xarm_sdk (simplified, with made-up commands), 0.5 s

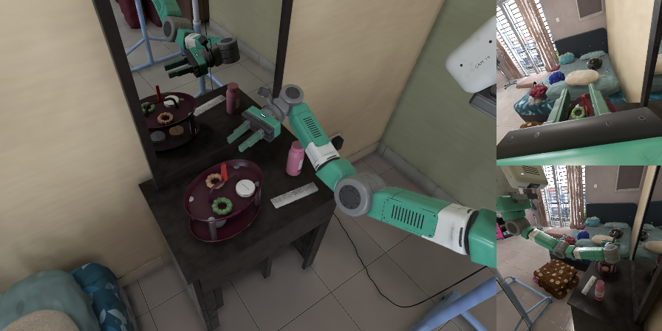R 603 262 301, -22 97 -12, 97 22 -1, 36. Base. Camera 73 566 908, 55 -36 -75, -53 -85 1
arm.set_servo_cartesian([602.8, 261.7, 301.3, -174.0, -83.2, 97.0])
arm.set_gripper_position(279)
base.move(0.0, 0.0, 0.0)

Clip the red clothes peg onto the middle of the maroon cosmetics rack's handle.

arm.set_servo_cartesian([605.2, 249.9, 312.3, -173.6, -83.4, 96.7])
